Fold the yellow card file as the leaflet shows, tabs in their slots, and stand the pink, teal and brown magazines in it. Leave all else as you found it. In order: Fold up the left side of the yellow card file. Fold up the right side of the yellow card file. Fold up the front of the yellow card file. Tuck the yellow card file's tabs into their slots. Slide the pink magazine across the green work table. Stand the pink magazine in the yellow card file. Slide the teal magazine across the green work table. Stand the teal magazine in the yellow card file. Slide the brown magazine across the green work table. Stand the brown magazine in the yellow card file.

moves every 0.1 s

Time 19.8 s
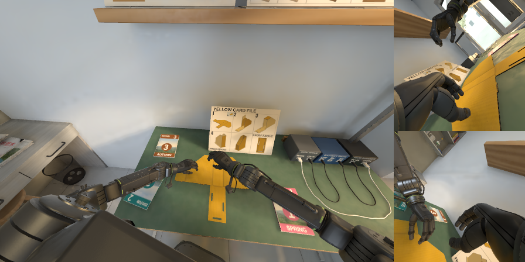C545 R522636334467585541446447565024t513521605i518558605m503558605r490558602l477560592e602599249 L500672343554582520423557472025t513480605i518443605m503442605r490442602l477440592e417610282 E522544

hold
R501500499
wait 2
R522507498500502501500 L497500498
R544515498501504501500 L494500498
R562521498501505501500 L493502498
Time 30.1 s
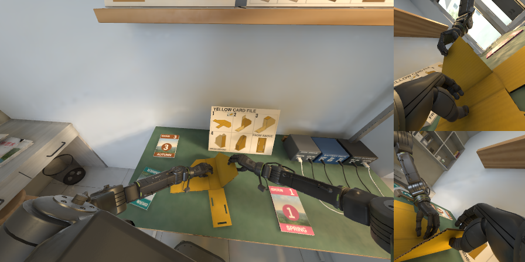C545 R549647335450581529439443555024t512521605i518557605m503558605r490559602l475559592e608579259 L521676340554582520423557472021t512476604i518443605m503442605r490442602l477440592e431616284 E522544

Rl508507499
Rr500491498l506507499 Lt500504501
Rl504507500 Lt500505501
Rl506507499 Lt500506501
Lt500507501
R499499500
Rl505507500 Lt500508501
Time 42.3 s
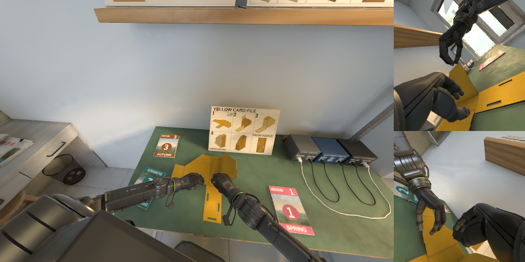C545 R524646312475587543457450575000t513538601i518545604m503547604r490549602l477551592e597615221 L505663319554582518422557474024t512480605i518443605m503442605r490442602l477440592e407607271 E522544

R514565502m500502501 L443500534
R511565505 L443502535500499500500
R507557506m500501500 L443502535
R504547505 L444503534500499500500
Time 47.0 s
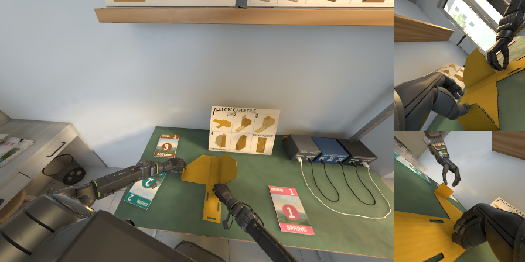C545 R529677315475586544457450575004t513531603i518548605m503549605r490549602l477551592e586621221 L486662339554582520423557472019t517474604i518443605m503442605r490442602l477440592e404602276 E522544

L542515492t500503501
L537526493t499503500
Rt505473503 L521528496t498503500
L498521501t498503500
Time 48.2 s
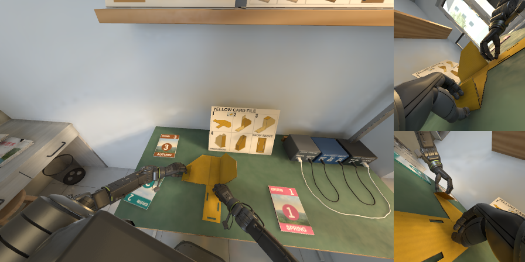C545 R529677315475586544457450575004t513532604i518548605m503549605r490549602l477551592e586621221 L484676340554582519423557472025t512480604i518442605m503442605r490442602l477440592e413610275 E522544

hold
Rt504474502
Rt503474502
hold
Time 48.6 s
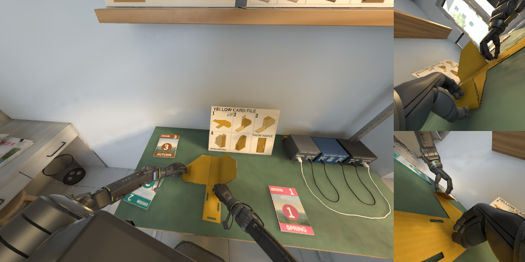C545 R529677315475586544457450575004t513532603i518548605m503549605r490549602l477551592e586621221 L484676340554582520423557472024t512479604i518442605m503442605r490442602l477440592e413611275 E522544

Rt503474503
hold
R500506498 L503501499500501500500
Rt502474504 L506502499500502500500
Rt502475504 L508503498500503500500
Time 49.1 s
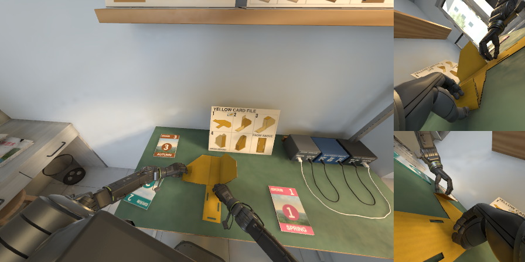C545 R529677315475586544457450575004t513531603i518548605m503549605r490549602l477551592e586621221 L485676340554582519423557473024t512479604i517443605m503442605r490442602l477440592e414611276 E522544

hold
Rt502476503 L504500499
L504497499
L504491500t502500501
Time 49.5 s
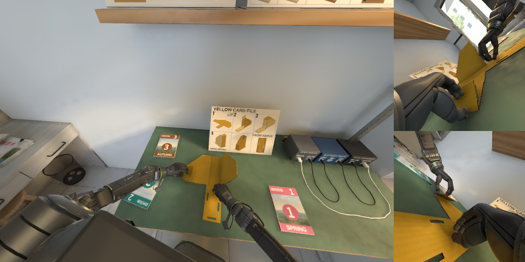C545 R529677315475586544457450575004t512532603i518548605m503549605r490549602l477551592e586621221 L486676340554582518422557474026t511481604i517443605m503442605r490442602l477440592e414611277 E522544

L504481499i501499500
L507469498t503497500
L512457497
Rt502476503 L520449496t504494499
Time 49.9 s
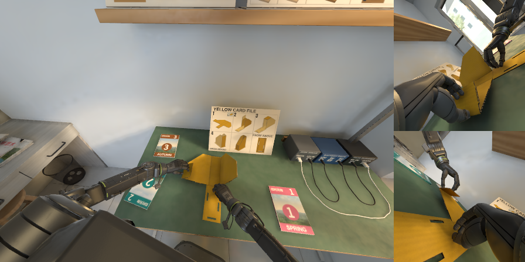C545 R529677315475586543457450575004t512532603i518548605m503549605r490549602l477551592e586621221 L488665340554582518422557474029t510484605i518442605m503442605r490442602l477440592e409606277 E522544

L528445495t505493499
Rt502477503 L537447493t506491499
L544452492t507490499i499500500
Rt503478504 L551459490t508489499
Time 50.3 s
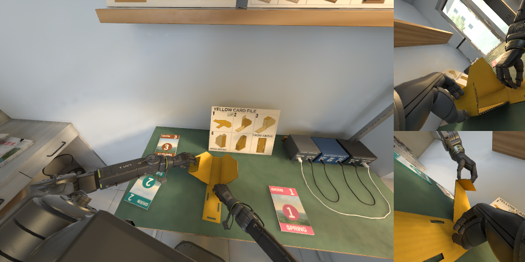C545 R529677315475586544457450575005t511531603i518548605m503549605r490549602l477551592e587621221 L500648338553583519422556474027t508482605i518442605m503442605r490442602l477440592e404596285 E522544

Rt503479504 L557466490t510489499
Rt504480504 L561475489t511492499
L564484490
Rt504479503 L565493489t507504501
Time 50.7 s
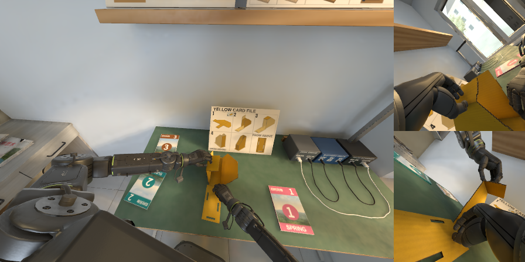C545 R529677315475586543457450575003t512532604i518548605m503549605r490549602l477551592e586621221 L519639335554582518422557474014t517469602i517442605m503442605r490442602l477440592e409590299 E522544

L564500489t504507502
L551494492t501509502
Rt502478503 L529476496t499510502
L509467500t498508501
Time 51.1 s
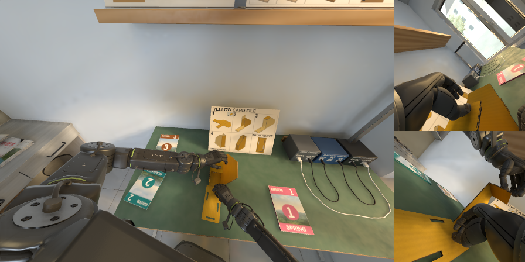C545 R528677315474586543457450575003t513533604i518548605m503549605r490549602l477551592e585621221 L534635332554582518422557474022t518477604i517442605m503442605r490442602l477440592e422589310 E522544

L499475501t496506501
Rt501477503 Lt495502500
Lt496499500
L500499500
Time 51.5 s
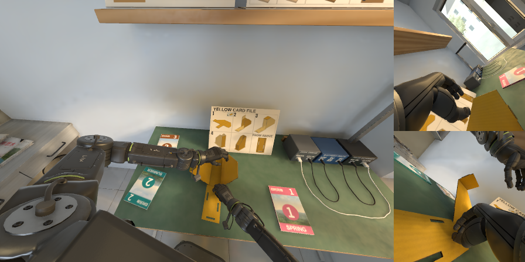C545 R529677315475586543457450575004t513532604i518548605m503549605r490549602l477551592e586621221 L534631332554582518422557474025t513480604i517442605m503442605r490442602l477440592e422584312 E522544

Rt501477503
L498499500500501500500t500503500i500497500m500496500r500496500l500497500
L490498504498506501500t500509500i500491500m500491500r500491500l500491500
L480497508496511502500t500514500i500486500m500486500r500488500l500486500
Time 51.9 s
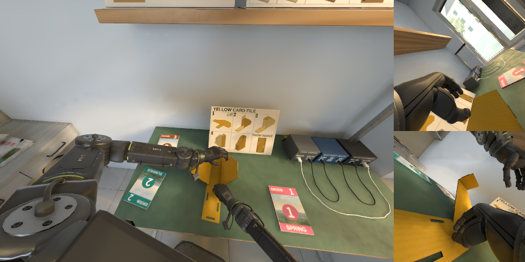C545 R528677315474586543457450575004t513532604i518548605m503549605r490549602l477551592e586621221 L532630333554583515421556477035t513484605i517437605m503436605r490436602l477434592e421583312 E522544

Rt501476503 L473496512494515503500t500517500i500483500m500483500r500483500l500485498
L470497512493517504500t500518500i500483500m500482500r500482500l500486496
L469496512492518504500t500518499i500483499m500482500r500482500l500490496
Rt501476503 L469496513493518504500i500488499r500490500l500492497e493482502
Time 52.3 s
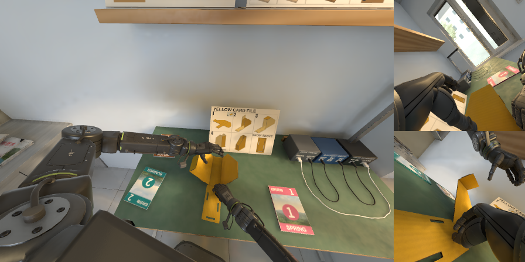C545 R528677315474586543457450575004t512532604i518548605m503549605r490549602l477551592e586621221 L523629336552585498415552489079t513506604i517415605m503414606r490414603l477418589e417575314 E522544

L469496513493517503500t500507499r500493499l500493497e495488501
L470498512493515503500l499495497
Rt500476503 L472499511495512503500l499496498
L474502510496508502500r500499500
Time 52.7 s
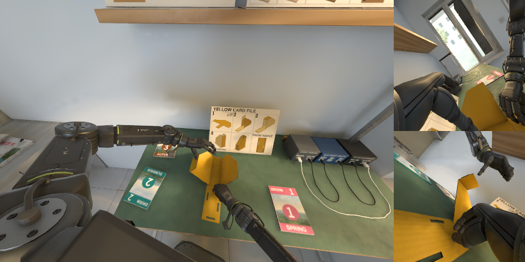C545 R528677315474586543457450575004t512532604i518548605m503549605r490549602l477551592e586621221 L513628340548586484413549500081t513511603i517411604m503411605r489410602l476412586e415571314 E522544

L475504509498505502500
L476506509499502501500
L478508508
L480511508
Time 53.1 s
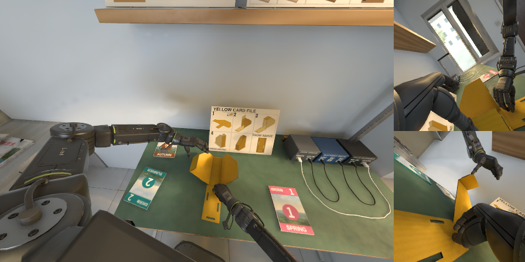C545 R528677315474586543457450575004t512532604i518548605m503549605r490549602l477551592e586621221 L506630342547586482412548502081t513511603i517411604m503411605r489410602l476412586e414571312 E522544

L485517506
L491523505
L498530502
L503533501
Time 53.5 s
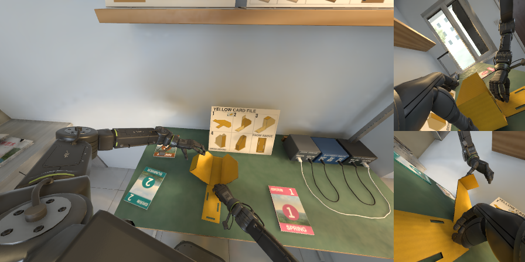C545 R528677315475586543457450575004t512531604i518548605m503549605r490549602l477551592e586621221 L502639344547586481412548501081t513510603i517411604m503411605r489410602l476412586e415575312 E522544

L507533500
L511529499
L518520497
L524509496
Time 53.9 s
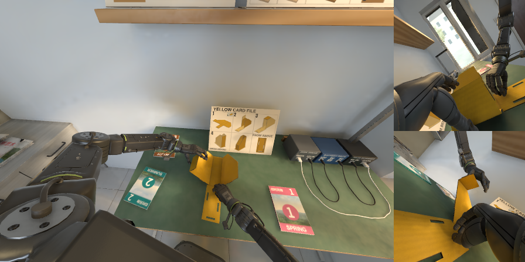C545 R528677315474586543457450575004t512531604i518548605m503549605r490549602l477551592e586621221 L505647344547586481412548501081t513510603i517411604m503411605r489410602l476412586e420581313 E522544

L532497494
L538487495500500501500
L542481496498500503500
Rt501476502 L545480497496501505500
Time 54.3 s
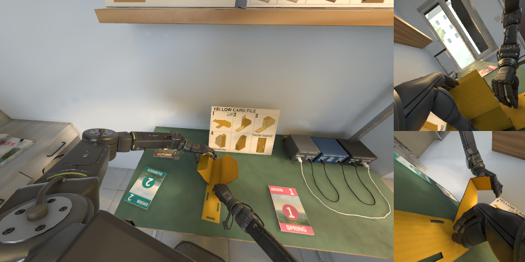C545 R528677315475586543457450575004t512531604i518548605m503549605r490549602l477551592e586621221 L519644343545587480411546501081t513511603i517411604m503411605r489410602l476412586e426581316 E522544

L547484498493501509500
L548489498491501512500
L550495498492502514500
L551500496494502513500t499499500
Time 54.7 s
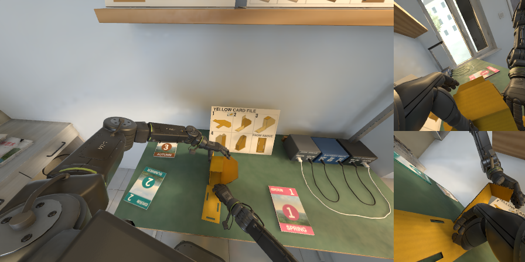C545 R528677314475586543457450575005t512531603i518548605m503549605r490549602l477551592e586621221 L535641341533590471406534499081t513512603i517411604m503411605r489410602l476412586e440575323 E522544

L552504495497503512500
Rt501477504 L551507494499503512500
L538508494501504514500t499497501
Rt501478504 L523509494502505518500t500497501
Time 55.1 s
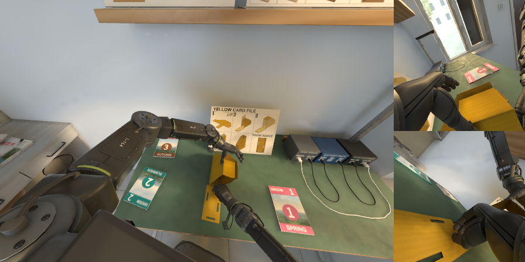C545 R528677314474586543457450575004t512531603i518548605m503549605r490549602l477551592e586621221 L548643339520593468402521502081t512512602i517411604m503411605r489410602l476412586e461572326 E522544

Rt501479504 L510509496503506521500
L504508497503507522500t501497501
L500506498502506520500t501497501e534490495
Rt501478503 L496504499502506516500t501496501e523498496
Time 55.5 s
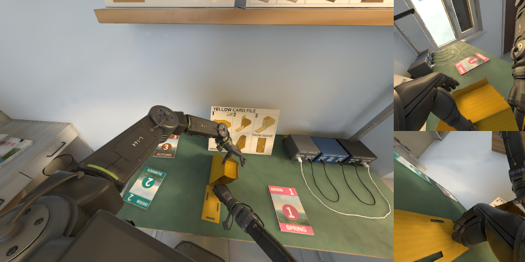C545 R528677314474586543457450575003t513533604i518548605m503549605r490549602l477551592e585621221 L550646338492595470401495510081t512510603i517411604m503411605r489410602l476412586e474567325 E522544

L486502501501505508500e500502500
L475500502500505500500
L467499503499504494500
Rt500477503 L465498503499504492500t500499500
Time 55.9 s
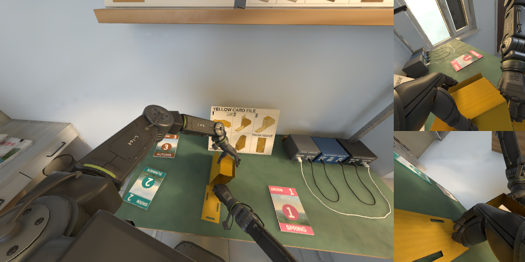C545 R528677314474586543457450575003t513533604i518548605m503549605r490549602l477551592e585621221 L542646339490595471401494516081t513508604i517411604m503411605r489410602l476412586e470567326 E522544

L464498504498504491500
Rt500476503 L467498504498505492500
L476499503499504494500
L487499501499502497500
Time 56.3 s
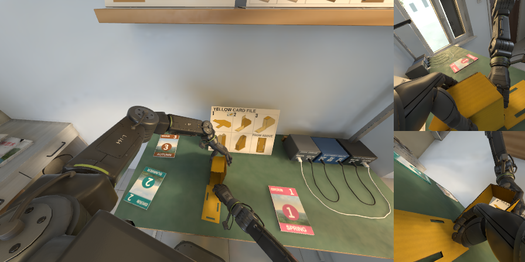C545 R528677314474586543457450575003t512532604i518548605m503549605r490549602l477551592e586621221 L533646340496595470402503520081t513507604i517411604m503411605r489410602l476412586e459568327 E522544

Rt500476502
Lt501499500i501500500
hold
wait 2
Li500499500
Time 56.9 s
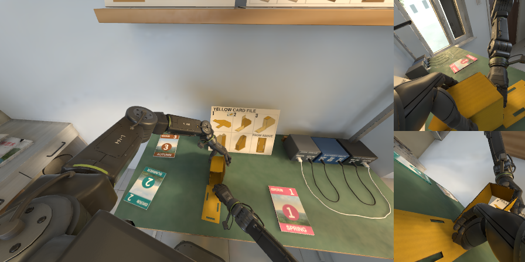C545 R528677314474586543457450575004t512531603i518548605m503549605r490549602l477551592e586621221 L532645340497595469402503521081t514507603i518412605m503411605r489410602l476412586e458568327 E522544

hold
hold
hold
Rt501478504 Lt499500500
hold
Rt501479504
Rt501479504 Lt500499500
Rt501479503
Rt501479503
Rt501479503
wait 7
Rt501480504
hold
hold
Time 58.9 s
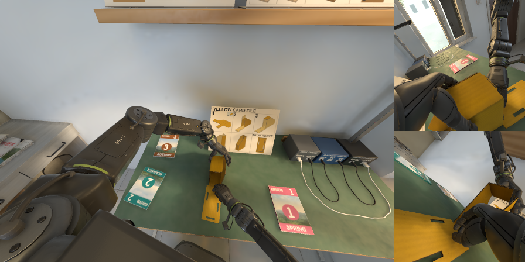C545 R528677314474586543457450575003t512533604i518548605m503549605r490549602l477551592e586621221 L532645340497595469402503521081t513507603i518411604m503411605r489410602l476412586e457568327 E522544

hold
Rt501479503 Lt501500500
hold
Rt501478503
hold
hold
Rt501477503
hold
hold
Rt500476502 Lt500499500
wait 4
Li499501500
Lt499500500
hold
Li500499500
hold
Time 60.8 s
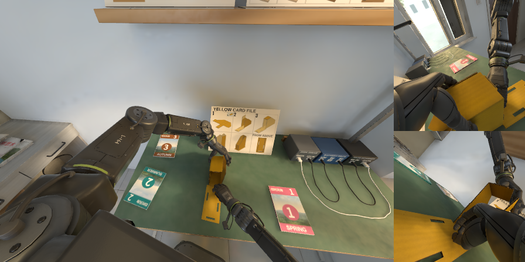C545 R528677314474586543457450575004t512532603i518548605m503549605r490549602l477551592e586621221 L532646340497595469402503521081t513507603i517411604m503411605r489410602l476412586e458568327 E522544

Rt501478504
Rt501479504
Li500501501
Rt501480504
hold
Lt500499500
Rt501479503
hold
Lt501500500
Rt501478503
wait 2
Rt501477503
hold
R499505500
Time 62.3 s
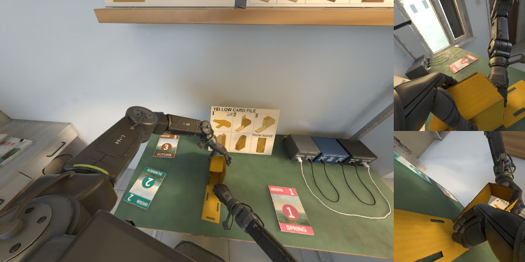C545 R528677314474586543457450575004t512532603i518548605m503549605r490549602l477551592e586621221 L532646340497595469402503521081t513507603i517411604m503411605r489410602l476412586e458568327 E522544

R499496499500501499500
R499484498
R500467496500503499500
R499452494500505500500t500487501
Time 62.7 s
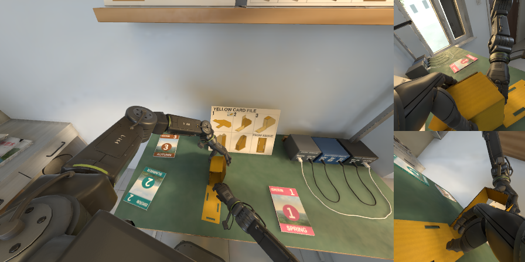C545 R528671313476587544458450576024t513512607i518548605m503549605r490549602l477551592e587621218 L532645339497595469402503521081t514507603i518411604m503411605r489410602l476412586e457568326 E522544

R499441493500507500500t499508500e513494488 Lt499500500
R498437492500508500500t499517499e511494490
R499435493500508500500t500517498
R499436495500508500500t500511498
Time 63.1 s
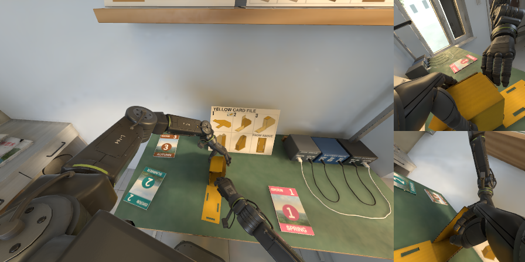C545 R528650311480587545465451580009t513527605i518548605m503549605r490549602l477551592e591619215 L532646340497595469402503521081t513507603i518411604m503411605r489410602l476412586e457568326 E522544

R501440503500507500500 L500500499
R503446515
R505462531501503500500
R507479542
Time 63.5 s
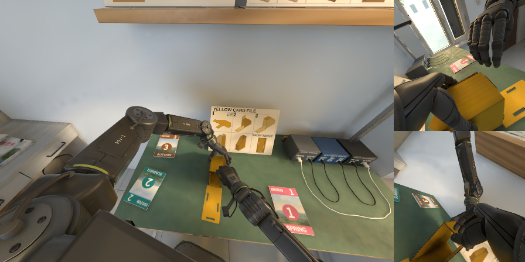C545 R529634318483587546470451581006t513530605i518548605m503549605r490549602l477551592e593618220 L532646340497595469402503521081t513507603i518411604m503411605r489410602l476412586e457568326 E522544

R508495541
R507505531
R505512518
R503515507
